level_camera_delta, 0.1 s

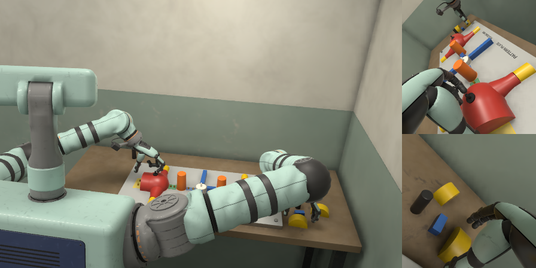R 334 726 901, 0 100 0, 98 0 -22, 69, tips 13 -2 105, 18 80 105, 3 80 105. L -148 692 1061, 1 100 -8, -100 1 -1, 48, tips 0 8 102, 13 -68 93, 5 -37 62. Base. Camera 760, 2 45 89, 100 -4 0

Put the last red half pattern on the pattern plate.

R500514500501499500499t500500500i500500500m500500500 L501479500500500500501t500500499i500500500m500500500 B500500500
